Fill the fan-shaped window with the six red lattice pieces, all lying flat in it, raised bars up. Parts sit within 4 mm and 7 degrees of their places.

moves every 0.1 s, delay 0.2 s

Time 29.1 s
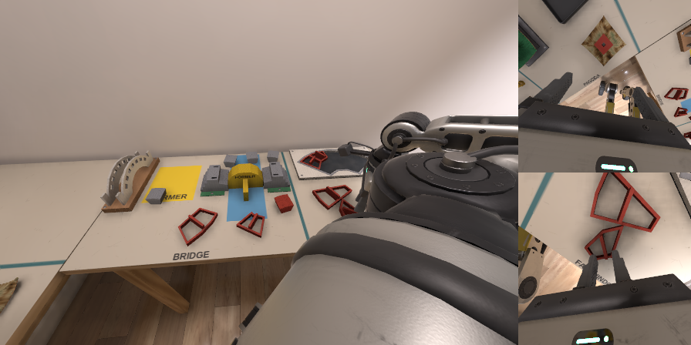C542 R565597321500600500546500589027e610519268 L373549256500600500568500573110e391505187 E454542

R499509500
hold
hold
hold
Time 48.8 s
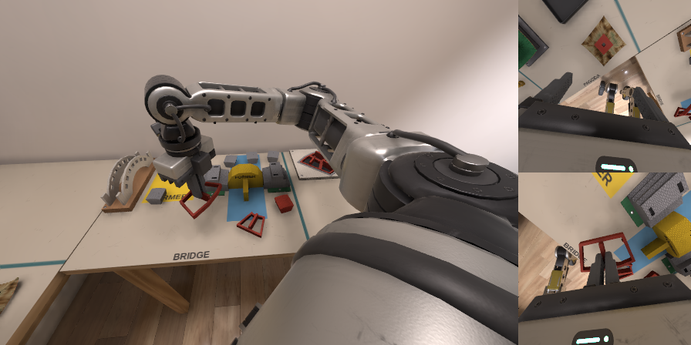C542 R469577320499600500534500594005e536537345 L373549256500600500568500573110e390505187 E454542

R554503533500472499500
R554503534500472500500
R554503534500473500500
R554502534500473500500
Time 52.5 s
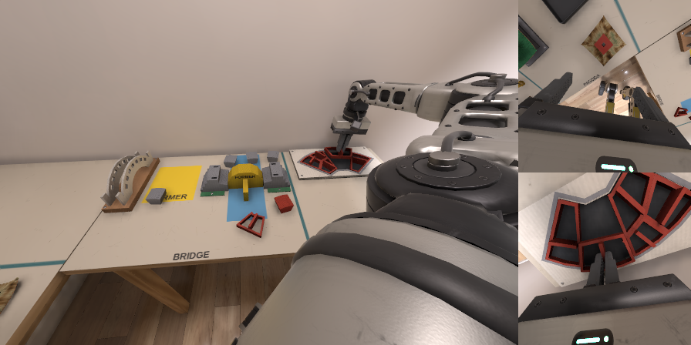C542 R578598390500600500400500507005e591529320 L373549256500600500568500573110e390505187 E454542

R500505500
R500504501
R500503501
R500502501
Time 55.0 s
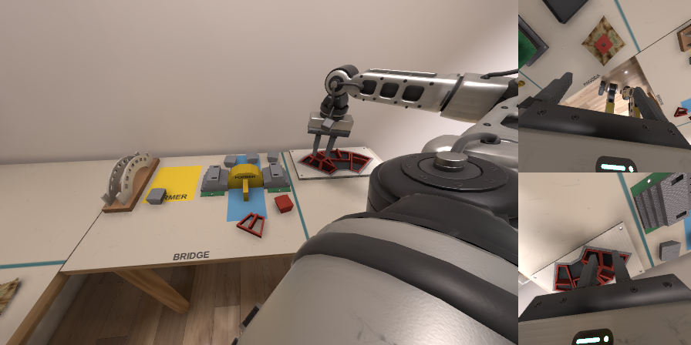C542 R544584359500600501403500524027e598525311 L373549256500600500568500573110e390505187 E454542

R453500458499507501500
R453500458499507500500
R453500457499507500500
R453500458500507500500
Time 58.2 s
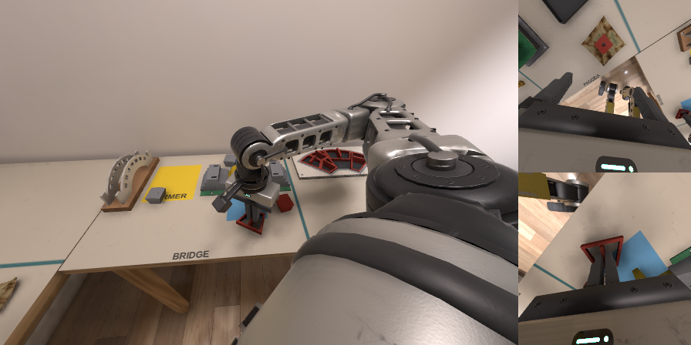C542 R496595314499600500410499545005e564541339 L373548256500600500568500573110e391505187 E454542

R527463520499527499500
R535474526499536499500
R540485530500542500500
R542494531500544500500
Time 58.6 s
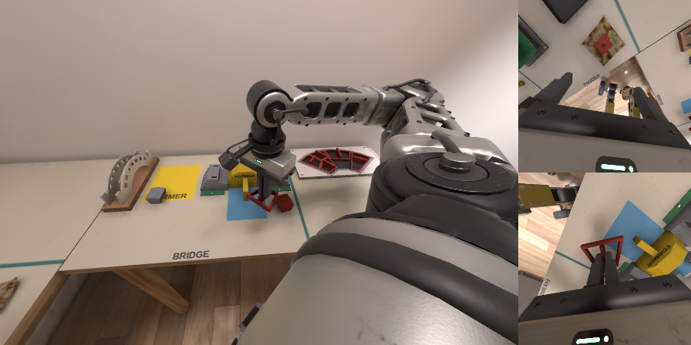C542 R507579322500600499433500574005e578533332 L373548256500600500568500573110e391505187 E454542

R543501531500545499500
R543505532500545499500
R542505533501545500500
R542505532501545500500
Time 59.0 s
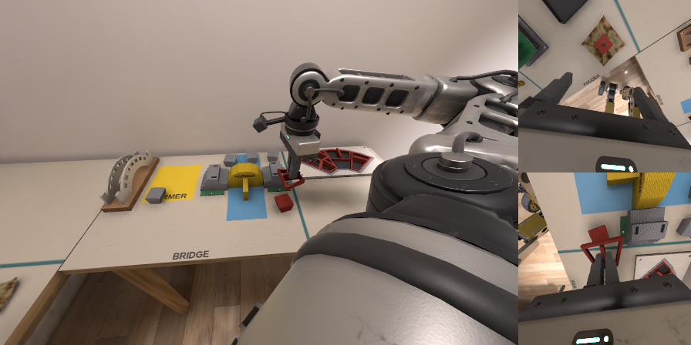C542 R525578336500600499495501600005e595527316 L373548256500600500568500573110e391505187 E454542

R543505532500545500500e513494478
R543505532500545500500e510498483
R542505532500544499500
R543506532500544499500
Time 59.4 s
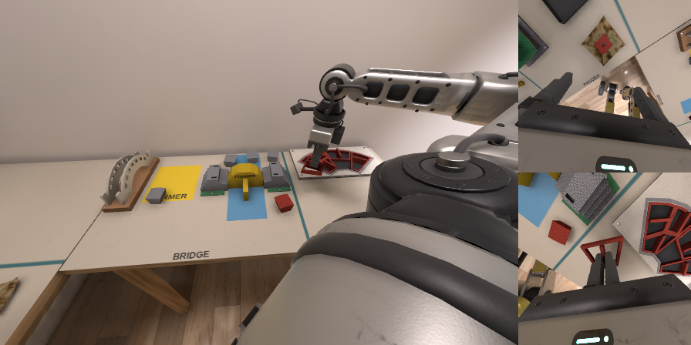C542 R544582350499600499560501580005e601525306 L373549256500600500568500573110e390505187 E454542

R542505532500545499500
R543504531501543499500
R542505531501539500500
R538510529501530500500e497503506
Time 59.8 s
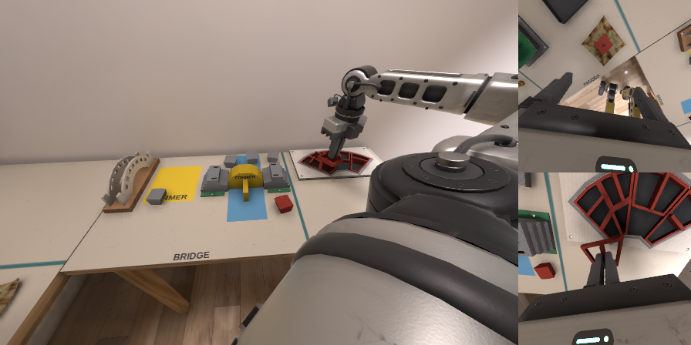C542 R563584364499600499597501526005e602523304 L373549256500600500568500573110e390505187 E454542

R531518524500519499500e496506508
R520521517500509499500
R509520508
R501515501501500500500
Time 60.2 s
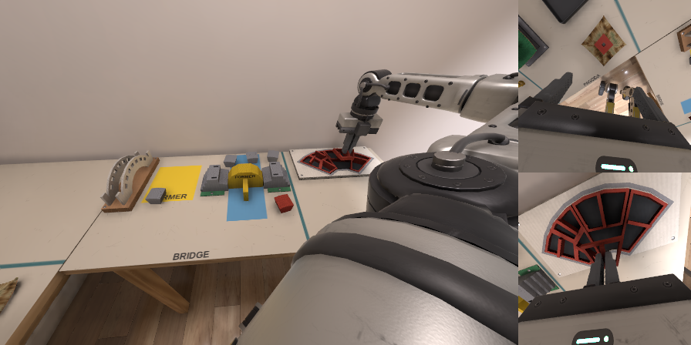C542 R577590375500600500600500493005e600524307 L373548256500600500568500573110e390505187 E454542

R499508500
R500503500
hold
hold
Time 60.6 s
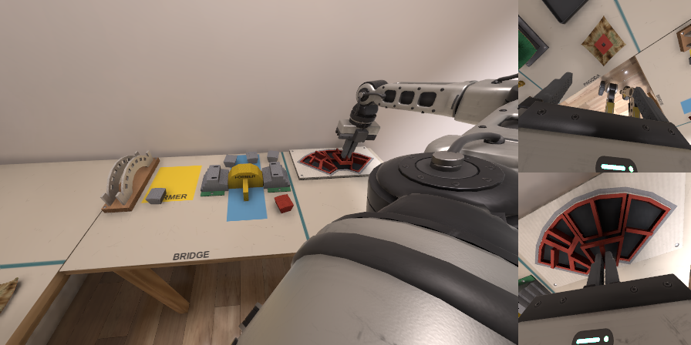C542 R577595375500600501600501493005e600524308 L373548256500600500568500573110e391505187 E454542

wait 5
R499502500499500500500
R499505500
R500507499
R500507500500500499500
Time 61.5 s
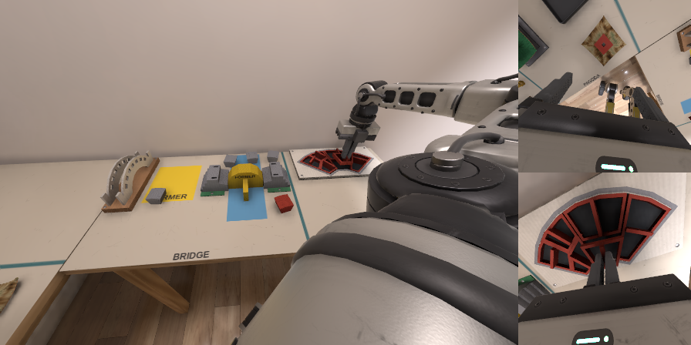C542 R577595375499600500600501493005e600525309 L373549256500600500568500573110e390505187 E454542

R500507500
R500508500
R500507500
R499506500
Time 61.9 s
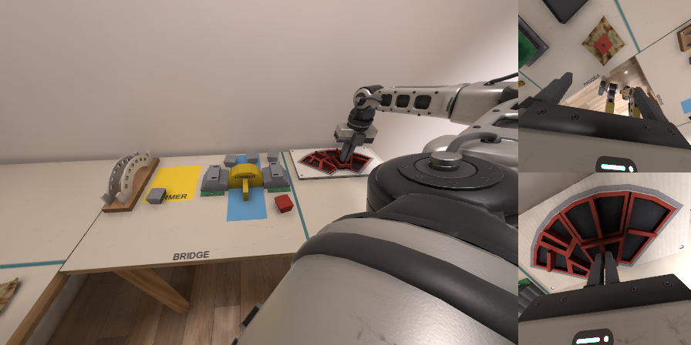C542 R577598375501600500600499493005e599525309 L373549256500600500568500573110e391505187 E454542

R499505500
R500505500
R500504500
R500503500
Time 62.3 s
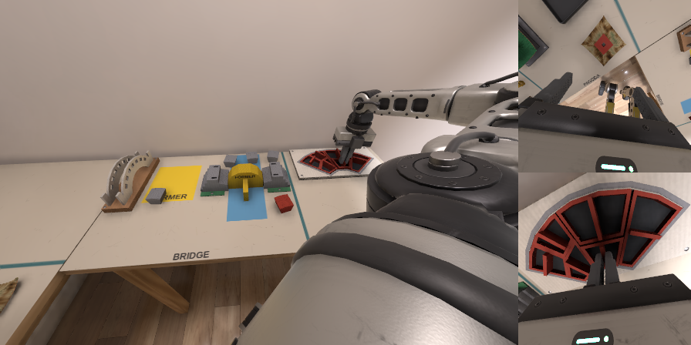C542 R577601375500600500600500493005e599525310 L373549256500600500568500573110e390505187 E454542

hold
hold
R500500500500500500522
hold
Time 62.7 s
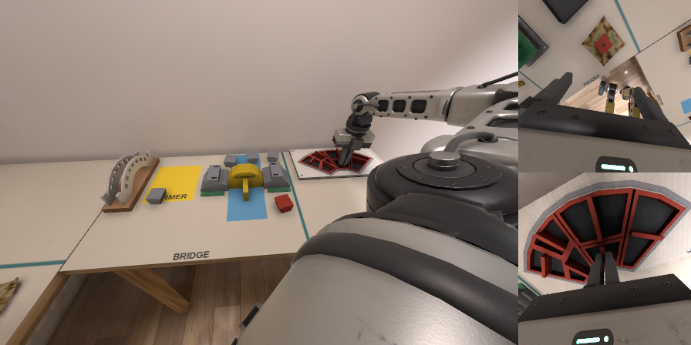C542 R577602375500600500600500493005e599525310 L373549256500600500568500573110e391505187 E454542

hold
hold
R500499500
R500491500
R501480499
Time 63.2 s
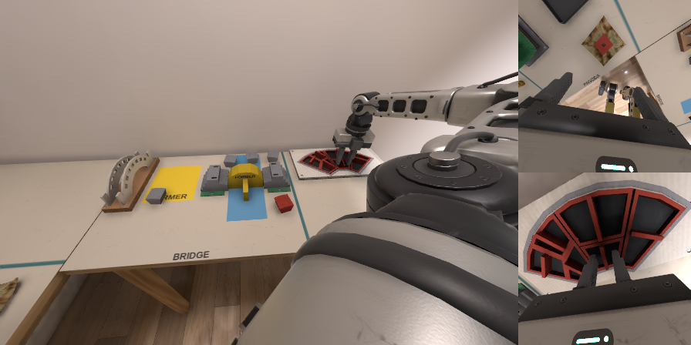C542 R577602375500600500600500493027e599525310 L373549256500600500568500573110e390505187 E454542

R501465497e506497489
R501453492e508497485
R501452480
R502457470
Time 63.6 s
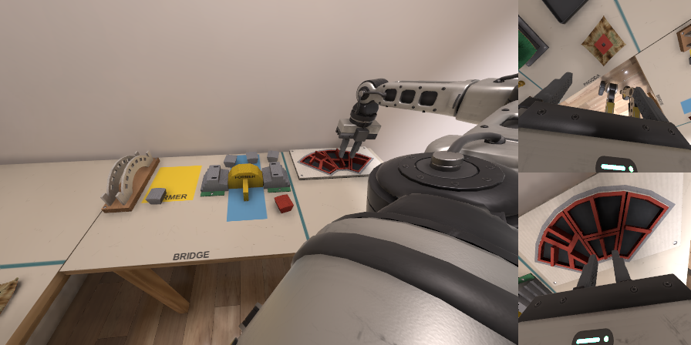C542 R577588373500600500600500493027e601524306 L373549256500600500568500573110e390505187 E454542

R503467469
R502476474
R501485481
R501491488
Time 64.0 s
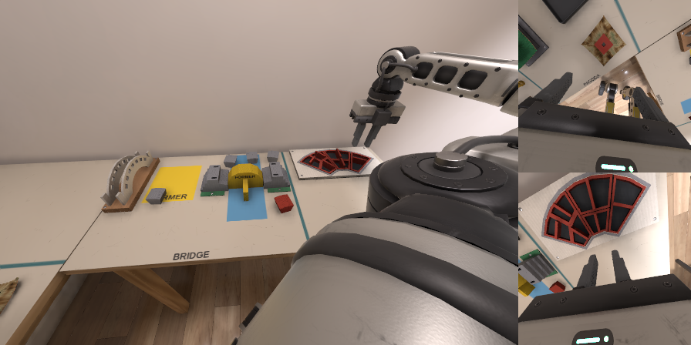C542 R578572361501600500600500493027e606520294 L373549256500600500568500573110e390505187 E454542

R501495494
R500498498
R500499499
hold
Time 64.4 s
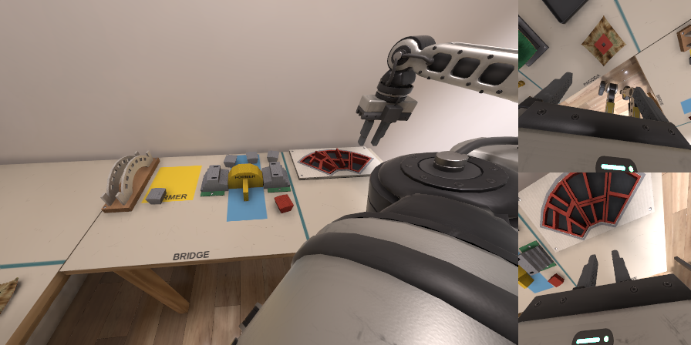C542 R578570358500600500600500493027e606519291 L373549256500600500568500573110e390505187 E454542

hold
hold
hold
hold
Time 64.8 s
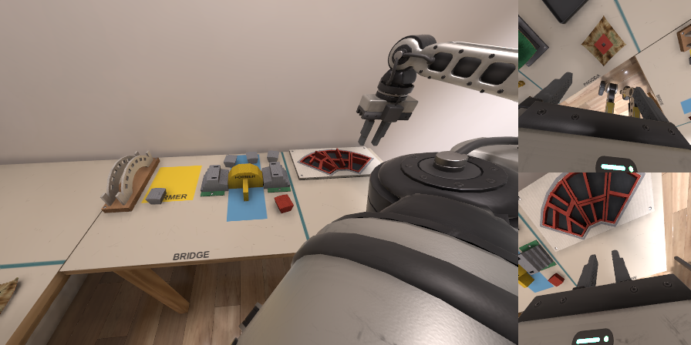C542 R578569358500600500600500493027e606519291 L373549256500600500568500573110e390505187 E454542

hold
hold
hold
hold
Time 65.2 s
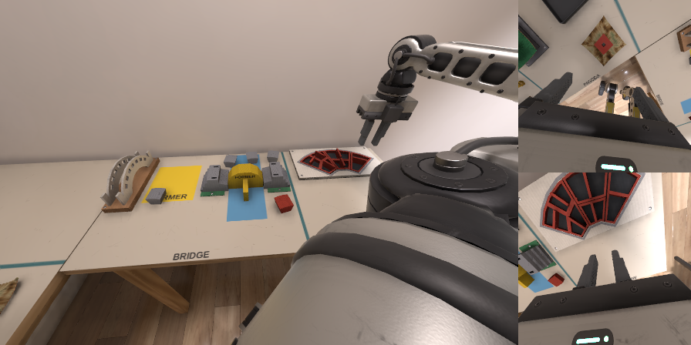C542 R578569358500600500600500493027e606519291 L373549256500600500568500573110e390505187 E454542

done
